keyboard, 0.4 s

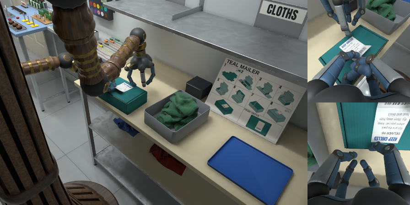R -26 769 1179, 12 99 1, -8 0 100, 20, tips 0 -20 179, 53 0 182, 0 20 179, -20 0 178. L -197 770 1128, 82 57 6, 43 -54 -72, 0, tips 0 -20 149, 8 -1 177, 0 23 109, -8 -1 177. Base. Camera 1733, 2 61 79, 100 -4 0

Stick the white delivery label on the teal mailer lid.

R> d1 f3 x1 index 2 1 -1
